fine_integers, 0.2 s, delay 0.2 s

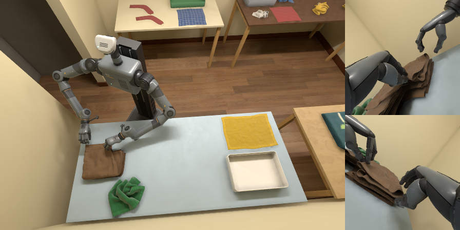R 568 -102 72, 58 30 -76, 67 35 65, 41, tips 17 18 123, 26 76 124, 6 76 125, -15 76 121. L 553 63 70, 55 -38 -75, -61 43 -66, 0, tips 16 -37 125, 24 -51 125, 6 -50 125, -13 -48 121. Base. Camera 720 690 1329, -43 -18 -88, -37 93 0
56757,-10228,7179,13711,22693,8343,4108,1672,1820,12347,2618,7588,12449,560,7569,12462,-1520,7619,12114,55329,6350,7015,-12221,23629,-8948,0,1561,-3702,12484,2383,-5127,12519,560,-5011,12516,-1263,-4770,12071,0,0,0

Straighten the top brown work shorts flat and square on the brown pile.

56745,-10239,7185,13711,22695,8346,4121,1690,1868,12349,2586,7543,12444,560,7557,12457,-1489,7582,12111,55877,6087,9309,-12230,23637,-8939,16,1795,-5369,11936,2292,-4125,12139,560,-4547,12277,-1302,-4718,12048,-3,1,2
